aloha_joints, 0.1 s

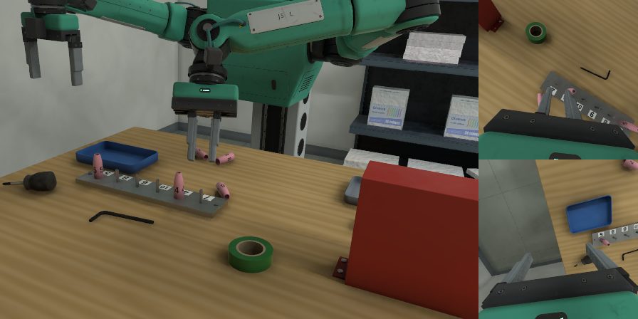R joints 105 30 -94 75 -78 97 -135, 690 -187 975, 0 0 -100, 0 100 0, 110. L joints 109 30 -113 93 76 -75 -89, 711 181 887, 44 21 -87, 42 -91 0, 25. Torso joints 486. Camera 1299 543 1137, -84 -42 -35, -46 89 5
[1.897, 0.526, -1.965, 1.631, 1.321, -1.311, -1.558, 0.22, 1.841, 0.526, -1.647, 1.314, -1.362, 1.687, -2.349, 1.00, 0.486]

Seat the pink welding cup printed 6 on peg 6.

[1.842, 0.537, -1.876, 1.462, 1.637, -1.416, -1.702, 0.23, 1.841, 0.526, -1.647, 1.314, -1.362, 1.687, -2.349, 1.00, 0.486]
